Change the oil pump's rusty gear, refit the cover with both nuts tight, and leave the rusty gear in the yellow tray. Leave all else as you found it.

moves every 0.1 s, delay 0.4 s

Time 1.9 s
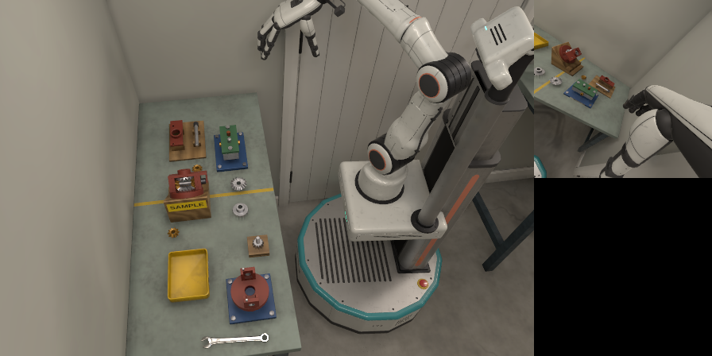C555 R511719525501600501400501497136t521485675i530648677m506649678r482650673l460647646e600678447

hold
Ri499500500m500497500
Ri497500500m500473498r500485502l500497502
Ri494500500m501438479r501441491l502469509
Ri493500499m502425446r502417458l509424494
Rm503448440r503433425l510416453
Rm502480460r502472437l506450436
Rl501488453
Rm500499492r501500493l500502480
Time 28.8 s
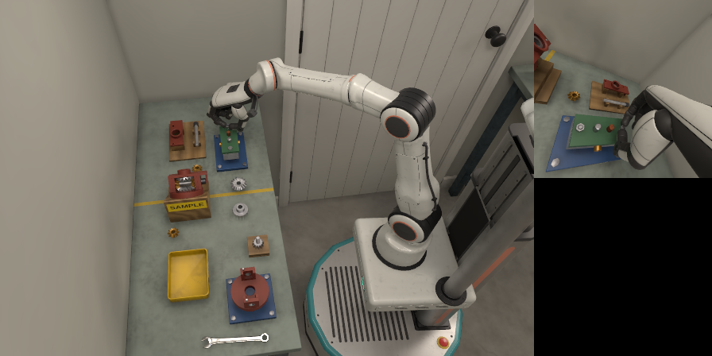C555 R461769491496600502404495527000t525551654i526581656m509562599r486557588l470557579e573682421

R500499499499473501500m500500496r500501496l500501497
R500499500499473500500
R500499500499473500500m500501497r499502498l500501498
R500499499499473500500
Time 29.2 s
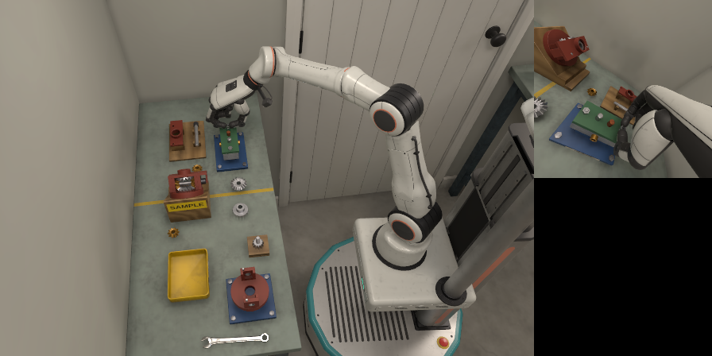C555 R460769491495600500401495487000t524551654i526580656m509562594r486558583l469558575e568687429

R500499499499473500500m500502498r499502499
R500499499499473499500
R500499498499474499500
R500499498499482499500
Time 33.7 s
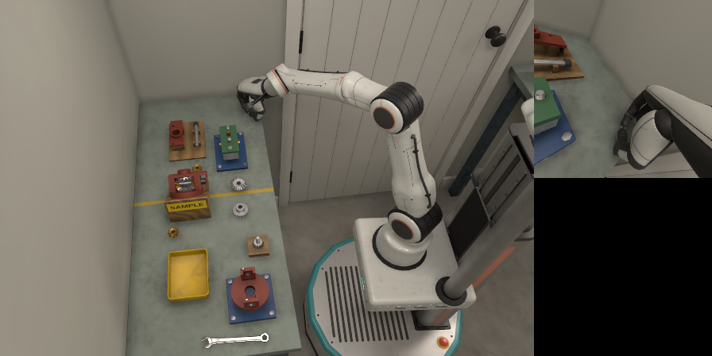C555 R478788524497600504439495579000t525552653i526578655m509564589r486561579l469559573e570686429

R501499500t500496500i499503500
R500490499t500494501i499507500m500499503r500499502l500499502
R500480497500499500500m500498509r500498506l501497504
R497470487500493500500t500498501m500497511r500498505l501497508
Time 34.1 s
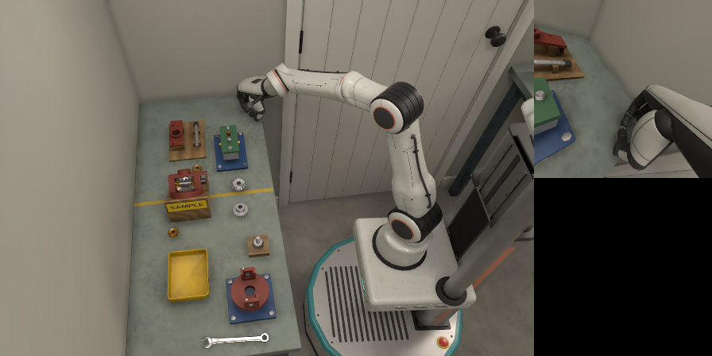C555 R478788524497600504439495579001t525550654i526581656m509564589r486561579l469559573e570686429

R494466475500487500500m500499510r500498509l501499505
R491462468500483501500i500500501m500500507l501500503
R490462465500480500500m500500503r500499507l501500502
R489464462500479500500m500501503r500500503l500500502
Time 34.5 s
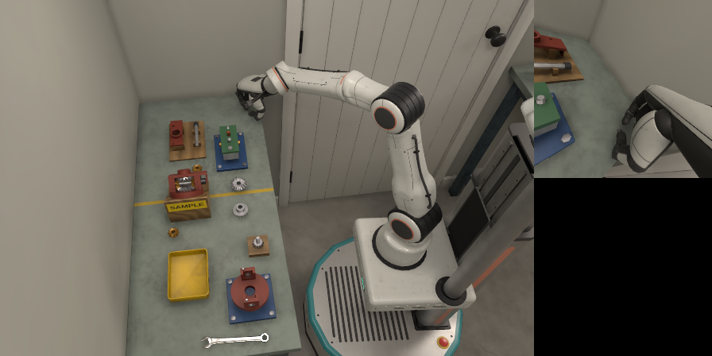C555 R478783523497600504438495578009t525545654i525588656m509562595r486559584l469557576e572685427

R489468460499478501500r500500502l500500502
R489480459499477501500l500500502
R488491457499476500500
R488501456498476500500l501499502
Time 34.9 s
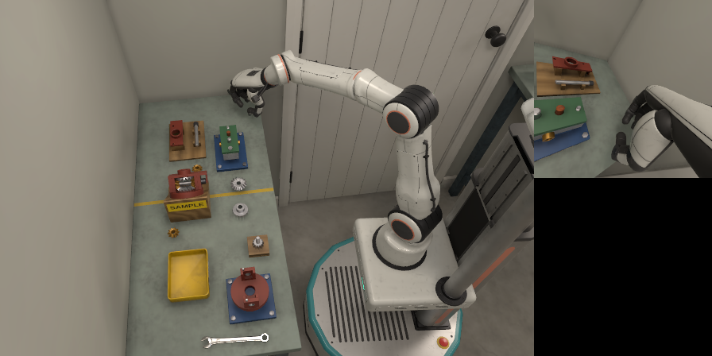C555 R474767510496600504420495559009t525545655i525589657m509561603r486557592l470556581e578681419

R488504456498475500500
R488505458498476500500
R489505461498478501500
R492504470499483501500
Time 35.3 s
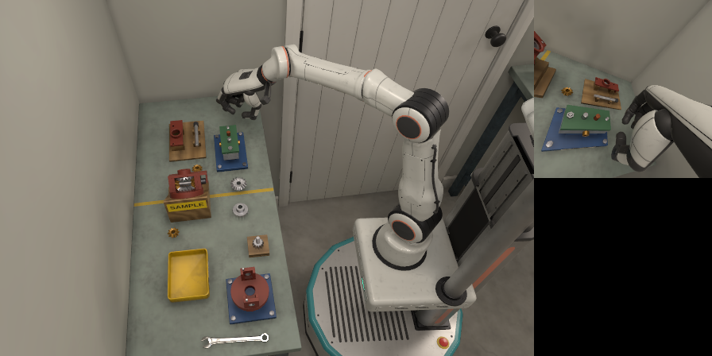C555 R469760492495600503404495528009t525545655i525589657m509562605r486557593l469556583e580680416

R495503479499489500500
R497501489498494500500
hold
R501500500
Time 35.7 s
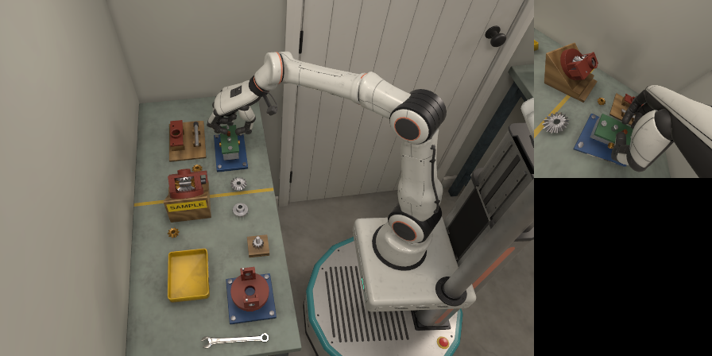C555 R464762475495600501400495495009t525545655i525589657m509562605r486557594l470555585e578680416

hold
hold
hold
hold
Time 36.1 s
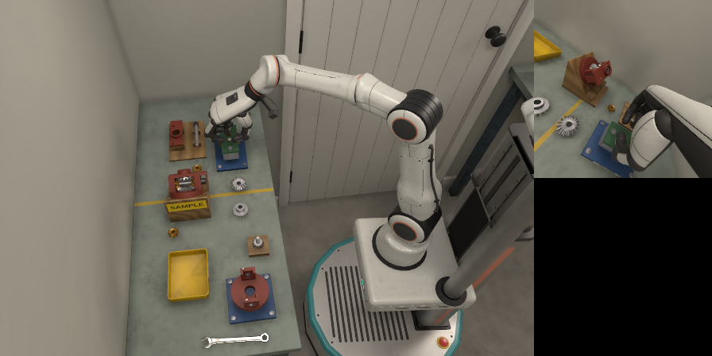C555 R462763471495600499401495487009t525545655i525589657m509562605r486557594l470555585e577681417

R501500500
hold
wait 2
R502506495
R503512492
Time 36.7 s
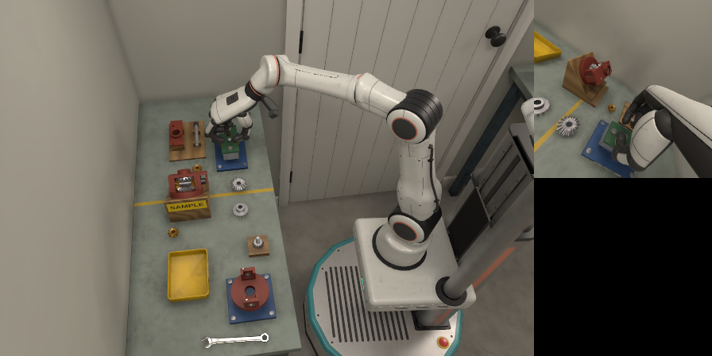C555 R462763471495600499401495487009t525545655i525589657m509562605r486557594l470555585e577681417

R502514494
R502511498
R508506507
R513501513
R509499504t499500500
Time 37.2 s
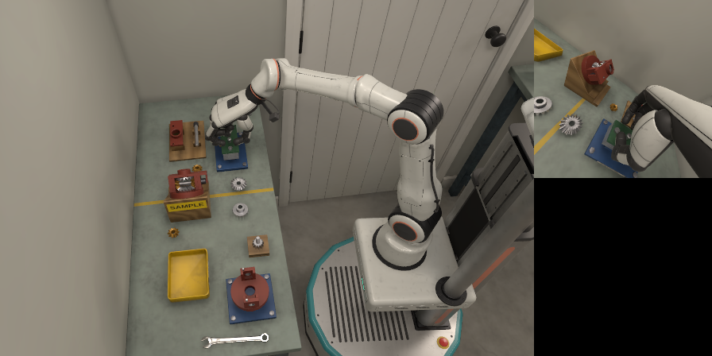C555 R463767469495600499401495487009t525545655i525589657m509562605r486557594l470555585e577680416

R502500489
R502500481i500499499
R503501475
R491501482i501495498
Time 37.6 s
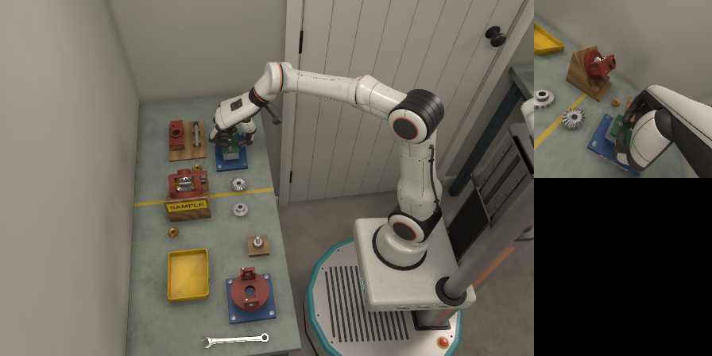C555 R466769472495600499401494487009t525545655i525589657m509562605r486557594l470555585e578680417

R477500493i501495498
R480499505i500499500
R494499514
R499499519
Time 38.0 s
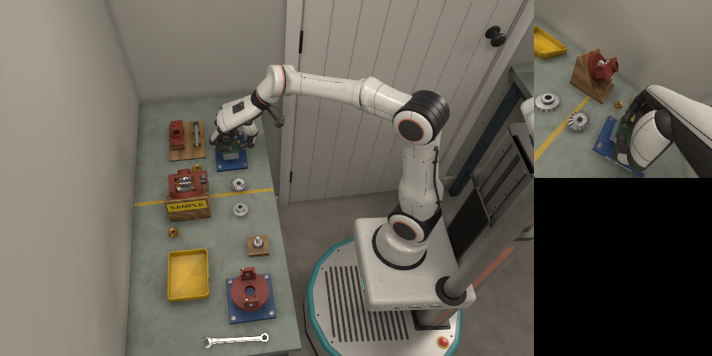C555 R466769465495600499401495488009t524545654i525590657m509562605r486557594l470555585e580680414

R498499520
R510500516t495504499
R524501506t498503499
R521499495
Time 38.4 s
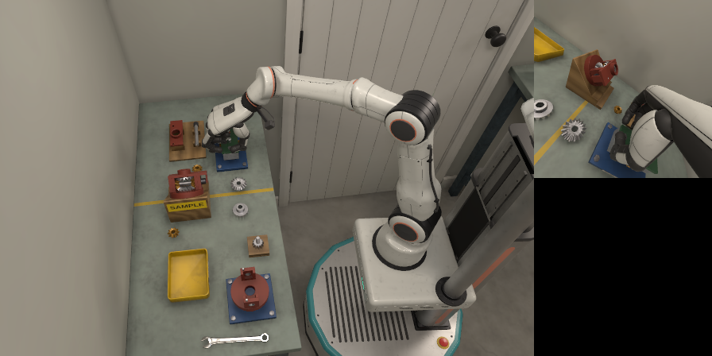C555 R460769467495600499401495487011t528543655i525588656m509562605r486557594l470555585e575681417

R507499485t500499500
R503499480t501499500
R503501477
R491501485i501495499
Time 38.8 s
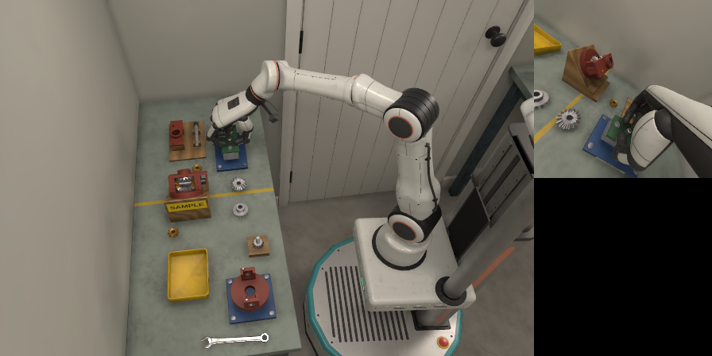C555 R466769472494600499401494487008t523546654i525588656m509562605r486557594l470555585e578680417

R477500494i501495498
R481499504i500499500
R494500514
R498499518
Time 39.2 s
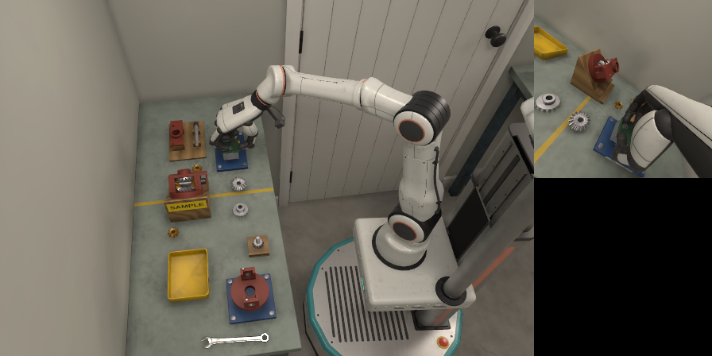C555 R466769465495600499401494488010t524545654i525590657m509562605r486557594l470555585e580680414

R498499519
R511500514t497505500
R524500506
R520499495
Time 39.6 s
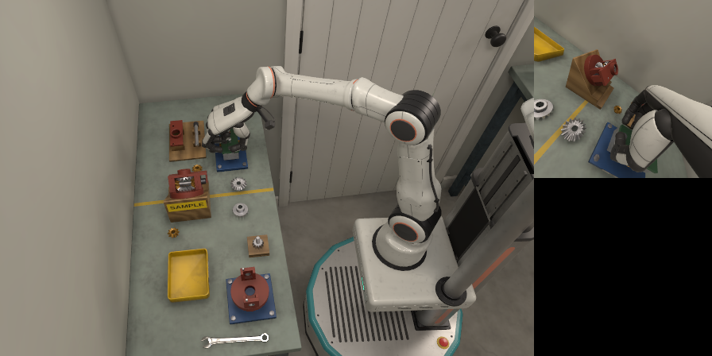C555 R460769467495600499401495487012t527542655i525588657m509562605r486557594l470555585e575681417

R507499485t500499500
R503500481
R503501477
R491501485i501495498
